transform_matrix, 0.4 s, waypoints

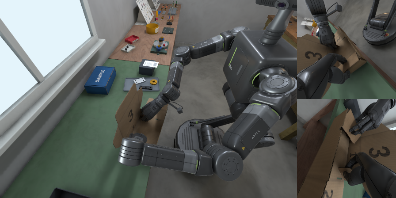R 526 186 832, 41 -25 -88, 54 84 1, 0, tips 14 42 121, 18 54 124, 7 53 123, -10 43 56, -22 41 51. L 535 402 871, 20 11 -97, 18 97 15, 36, tips 17 -47 121, 23 -98 126, 7 -99 125, -10 -40 66, -21 -39 60. Base. Camera 457 626 1489, 8 -66 -74, -99 -12 0
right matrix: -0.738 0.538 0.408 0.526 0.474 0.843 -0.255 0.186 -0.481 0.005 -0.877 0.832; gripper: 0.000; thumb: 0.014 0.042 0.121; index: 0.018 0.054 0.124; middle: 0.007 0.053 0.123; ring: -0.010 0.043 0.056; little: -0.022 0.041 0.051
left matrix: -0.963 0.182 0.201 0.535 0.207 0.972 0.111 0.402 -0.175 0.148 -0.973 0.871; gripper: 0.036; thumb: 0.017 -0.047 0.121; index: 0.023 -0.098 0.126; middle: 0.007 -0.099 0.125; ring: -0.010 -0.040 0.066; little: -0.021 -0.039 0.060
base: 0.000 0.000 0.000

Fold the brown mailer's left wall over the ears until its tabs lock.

right matrix: -0.739 0.537 0.407 0.525 0.473 0.844 -0.253 0.186 -0.479 0.006 -0.878 0.832; thumb: 0.020 0.073 0.103; index: 0.020 0.037 0.115; middle: 0.005 0.038 0.114; little: -0.021 0.041 0.051
left matrix: -0.959 0.170 0.229 0.532 0.196 0.976 0.097 0.401 -0.207 0.138 -0.969 0.862; gripper: 0.021; thumb: 0.017 -0.060 0.116; index: 0.024 -0.096 0.126; middle: 0.006 -0.099 0.125; ring: -0.010 -0.041 0.065
